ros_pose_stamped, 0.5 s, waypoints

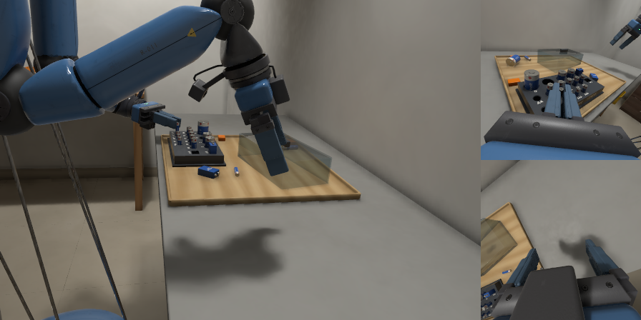R 472 -221 938, 42 -1 -91, -29 -95 -12, 94. L 345 323 851, 76 -64 -14, -64 -77 1, 9. Base. Camera 272 -781 1121, 23 92 -32, 97 -22 7
right_pose: {position: {x: 0.4719, y: -0.2210, z: 0.9382}, orientation: {x: -0.965, y: 0.155, z: -0.210, w: 0.029}}
right_gripper: {position: 0.0940}
left_pose: {position: {x: 0.3452, y: 0.3232, z: 0.8510}, orientation: {x: 0.710, y: -0.257, z: 0.615, w: 0.226}}
left_gripper: {position: 0.0090}
base: {forward: 0.0000, left: 0.0000, turn_left: 0.000}

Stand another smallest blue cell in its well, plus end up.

left_pose: {position: {x: 0.3454, y: 0.3232, z: 0.8375}, orientation: {x: 0.711, y: -0.256, z: 0.615, w: 0.226}}
left_gripper: {position: 0.0000}
base: {forward: 0.0000, left: -0.0002, turn_left: 0.000}
